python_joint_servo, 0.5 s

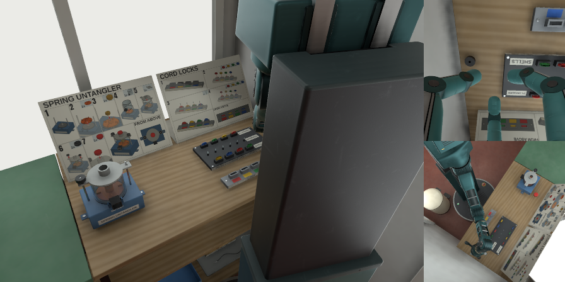R joints 21 41 83 -42 -108 -121, 520 -247 166, 0 0 -100, 17 99 0, 41, tips 0 -29 152, 25 14 152, -25 15 153. Torso joints 662. Base. Camera -381 247 759, 78 -18 -60, -23 -97 0
arm.servo_j([0.372, 0.709, 1.452, -0.731, -1.892, -2.110])
arm.gripper.move(0.041)
arm.move_thumb(0.000, -0.029, 0.152)
arm.move_index(0.025, 0.014, 0.152)
arm.move_middle(-0.025, 0.015, 0.153)
torso.move(0.662)
base.move(0.000, 0.000, 0.000)

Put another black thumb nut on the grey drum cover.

arm.servo_j([0.371, 0.717, 1.458, -0.734, -1.903, -2.119])
arm.move_middle(-0.025, 0.014, 0.153)
torso.move(0.608)
